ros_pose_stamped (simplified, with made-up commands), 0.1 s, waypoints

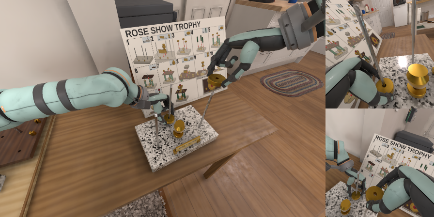R 553 -124 220, -22 44 -87, 90 45 0, 21, tips 13 15 105, 13 59 106, 5 38 55. L 573 -22 52, -26 -42 -87, -83 55 -2, 23, tips 12 -14 104, 12 -61 106, 6 -37 55. Base. Head 0 21. Camera 318 -1 370, 68 0 -74, 0 -100 0
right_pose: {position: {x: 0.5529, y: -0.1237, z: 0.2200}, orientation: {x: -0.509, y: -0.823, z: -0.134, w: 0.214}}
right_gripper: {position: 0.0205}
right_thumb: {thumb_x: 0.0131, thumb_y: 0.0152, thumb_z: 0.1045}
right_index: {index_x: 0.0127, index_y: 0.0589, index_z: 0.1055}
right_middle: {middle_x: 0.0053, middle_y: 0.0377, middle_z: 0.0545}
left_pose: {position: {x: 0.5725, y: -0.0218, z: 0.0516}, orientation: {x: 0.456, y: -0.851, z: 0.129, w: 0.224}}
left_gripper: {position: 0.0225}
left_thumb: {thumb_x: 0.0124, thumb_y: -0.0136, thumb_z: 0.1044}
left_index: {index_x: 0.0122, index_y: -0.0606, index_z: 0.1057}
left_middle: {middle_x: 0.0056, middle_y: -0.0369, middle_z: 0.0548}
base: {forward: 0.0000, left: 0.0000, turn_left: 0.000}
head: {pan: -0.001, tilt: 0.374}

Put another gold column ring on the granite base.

right_pose: {position: {x: 0.5445, y: -0.1221, z: 0.2066}, orientation: {x: -0.512, y: -0.820, z: -0.136, w: 0.218}}
right_gripper: {position: 0.0053}
right_thumb: {thumb_x: 0.0132, thumb_y: 0.0257, thumb_z: 0.1030}
right_index: {index_x: 0.0137, index_y: 0.0486, index_z: 0.1031}
right_middle: {middle_x: 0.0054, middle_y: 0.0377, middle_z: 0.0545}
left_pose: {position: {x: 0.5727, y: -0.0216, z: 0.0854}, orientation: {x: 0.456, y: -0.851, z: 0.130, w: 0.224}}
left_gripper: {position: 0.0267}
left_thumb: {thumb_x: 0.0124, thumb_y: -0.0096, thumb_z: 0.1044}
left_index: {index_x: 0.0122, index_y: -0.0651, index_z: 0.1057}
left_middle: {middle_x: 0.0055, middle_y: -0.0371, middle_z: 0.0545}
head: {pan: 0.008, tilt: 0.382}
